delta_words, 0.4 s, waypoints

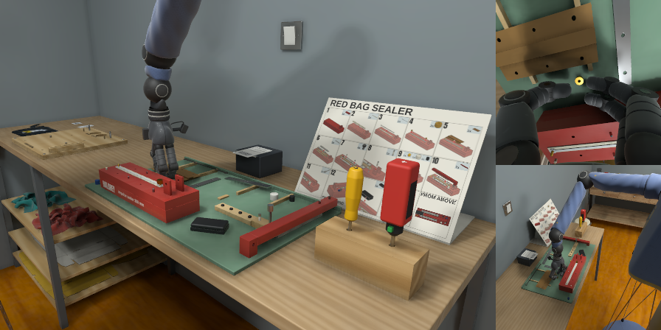R -258 372 1059, -3 100 5, 46 5 -88, 22, tips 0 -23 158, 15 21 160, -15 21 160. Camera 406, 0 30 95, 100 0 0

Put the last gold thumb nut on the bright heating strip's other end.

R down 23 near 1 close 1t500501500i500500500m500500500
